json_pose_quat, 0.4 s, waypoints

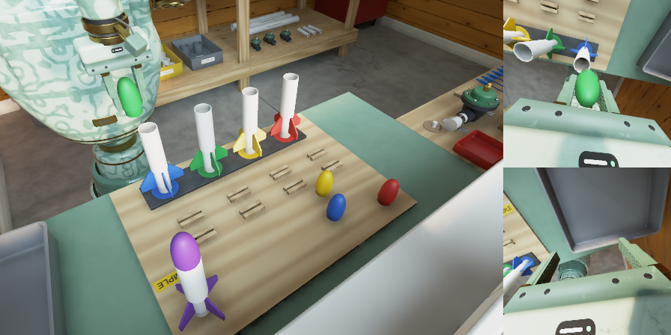R 478 -255 249, 0 0 -100, 0 -100 0, 110. L 351 74 290, 0 0 -100, 14 -99 0, 38. Base. Camera 910 68 620, -63 30 -71, 43 90 1
{"right": {"position": [0.478, -0.255, 0.249], "rotation": [0.000, 1.000, 0.000, -0.001], "gripper": 0.110}, "left": {"position": [0.351, 0.074, 0.290], "rotation": [0.002, 0.997, 0.072, -0.002], "gripper": 0.038}, "base": [0.000, 0.000, 0.000]}

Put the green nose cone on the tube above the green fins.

{"right": {"position": [0.478, -0.254, 0.249], "rotation": [0.001, 1.000, 0.000, -0.001]}, "left": {"position": [0.349, 0.196, 0.280], "rotation": [0.000, 0.997, 0.074, -0.005], "gripper": 0.028}}
